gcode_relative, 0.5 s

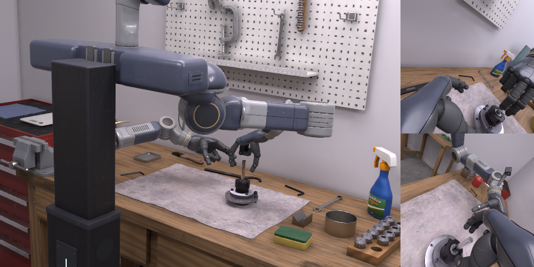R 483 -98 134, -6 9 -99, -14 98 10, 54, tips 15 12 124, 23 81 125, 6 81 125, -10 40 66, -21 39 59. L 524 20 118, -27 -84 -47, -95 30 0, 93, tips 15 7 124, 24 -101 125, 7 -101 125, -10 -40 66, -22 -39 59. Base. Camera -932 -956 677, 78 57 -26, 60 -80 4

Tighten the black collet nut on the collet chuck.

T1 G91 G1 X0.5 Y-0.6 Z-14.5 A-1.7 B-2.3 C24.5 S54.6
